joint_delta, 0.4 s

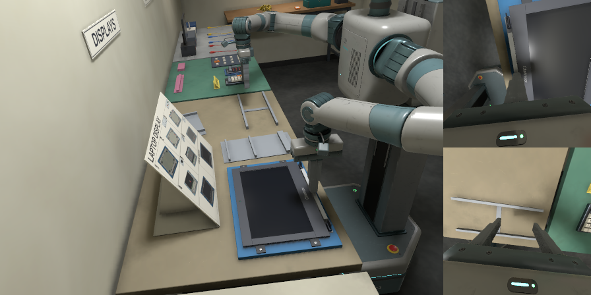R joints 86 63 -76 125 94 -99 63, 479 -328 118, 0 0 -100, 0 -100 0, 90. L joints 116 79 -124 140 -93 80 -30, 373 381 43, 0 -1 -100, 100 -1 0, 0. Torso joints 632. Base. Camera 620 1050 660, 1 -84 -55, -99 6 -11

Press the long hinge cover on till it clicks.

L486497494499484488503500 B500500500
